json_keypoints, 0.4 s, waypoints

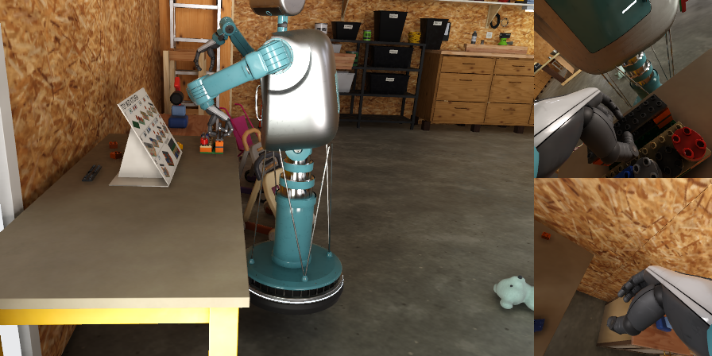R 500 -329 1036, 0 0 -100, 100 -9 0, 40, tips 15 19 124, 21 74 125, 4 74 125. L 350 -68 774, -1 13 -99, 97 25 3, 16, tips 17 -25 107, 17 -67 108, 6 -45 64. Base. Camera -155 1805 1223, 15 -94 -31, -98 -17 5
{"right": {"points": [500.2, -328.9, 1155.6, 470.4, -326.7, 1035.5, 530.3, -331.8, 1035.6], "thumb": [14.7, 19.1, 124.0], "index": [20.8, 74.1, 125.4], "middle": [4.2, 74.3, 125.2]}, "left": {"points": [350.9, -83.4, 892.5, 367.5, -63.2, 774.0, 332.7, -72.1, 773.1], "thumb": [17.0, -24.9, 107.0], "index": [17.4, -67.0, 107.8], "middle": [6.2, -44.9, 63.5]}, "base": [0.0, 0.0, 0.000]}

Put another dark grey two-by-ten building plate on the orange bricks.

{"right": {"points": [500.2, -328.9, 1155.6, 470.3, -326.6, 1035.6, 530.4, -331.8, 1035.6], "thumb": [14.8, 18.4, 124.0], "index": [20.7, 74.3, 125.5], "middle": [4.5, 74.4, 125.2]}, "left": {"points": [350.9, -83.3, 890.2, 367.9, -63.0, 771.7, 332.3, -72.1, 770.7], "thumb": [17.1, -24.0, 106.7], "index": [17.5, -68.2, 107.5], "middle": [6.2, -44.9, 63.4]}, "base": [0.1, 0.0, 0.000]}
